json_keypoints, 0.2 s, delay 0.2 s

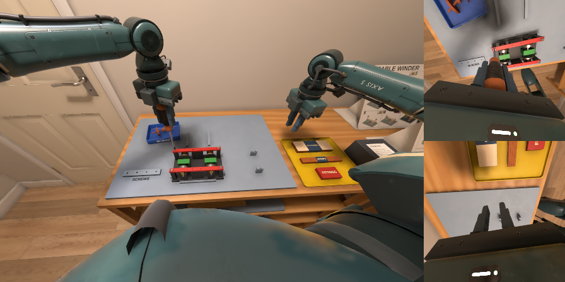R 390 -430 158, -1 0 -100, -100 8 0, 23. L 475 2 225, -1 1 -100, -64 -77 -1, 29. Base. Head -18 47. Camera 105 -25 499, 65 -21 -73, -31 -95 0
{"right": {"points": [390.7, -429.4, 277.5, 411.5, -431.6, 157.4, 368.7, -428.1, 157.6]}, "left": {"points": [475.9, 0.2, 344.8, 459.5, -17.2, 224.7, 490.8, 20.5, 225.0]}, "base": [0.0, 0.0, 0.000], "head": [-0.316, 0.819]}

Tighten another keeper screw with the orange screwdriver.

{"right": {"points": [391.2, -429.4, 277.2, 411.9, -431.7, 157.1, 369.1, -428.1, 157.4]}, "left": {"points": [477.3, 1.8, 342.8, 466.3, 2.6, 222.8, 486.3, 1.9, 222.7]}, "base": [-0.2, 0.0, 0.000], "head": [-0.314, 0.819]}
